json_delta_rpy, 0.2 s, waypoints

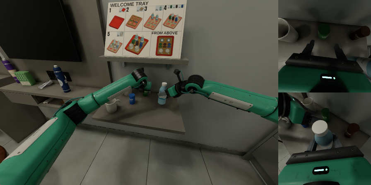R 667 -157 852, 60 52 -61, 66 -75 1, 51. L 748 -44 819, 59 -20 -78, -30 -95 1, 71. Base. Head 0 32. Camera 146 -1 1179, 85 0 -53, 0 -100 0

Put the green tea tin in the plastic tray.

{"right": {"position": {"x": -50.9, "y": -4.4, "z": 22.0}, "rotation": {"roll": 0.6, "pitch": 0.0, "yaw": 3.5}, "grip": 0.37}, "left": {"position": {"x": 2.9, "y": 1.9, "z": 1.6}, "rotation": {"roll": -0.2, "pitch": -0.4, "yaw": 0.0}}, "base": {"forward": 0.1, "left": 0.0, "turn_left": 0.0}}
